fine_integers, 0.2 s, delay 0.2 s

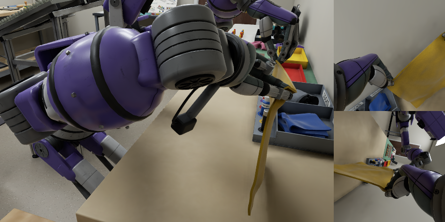R 580 -341 289, 82 39 -43, -43 90 0, 0, tips 14 39 125, 21 51 126, 6 48 125, -10 43 56. L 583 -112 286, 19 -9 -98, -97 12 -20, 0, tips 14 -39 125, 18 -49 125, 7 -51 127, -10 -43 56. Base. Camera 544 -778 455, -30 84 -45, 94 33 0
58020,-34144,28897,-4440,19766,2809,0,1389,3929,12535,2114,5131,12596,598,4811,12516,-984,4269,5555,58267,-11174,28603,-20026,22910,-2973,0,1435,-3862,12519,1786,-4908,12468,689,-5071,12689,-990,-4271,5556,0,0,0

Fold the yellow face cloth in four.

58200,-34272,28685,-4340,19745,2774,26,1871,7193,10966,1905,3437,11839,469,3540,11755,-982,4273,5548,58321,-11146,28690,-19875,22843,-2941,40,1861,-7112,10971,1936,-3680,11915,401,-3314,11628,-988,-4275,5550,2,1,0
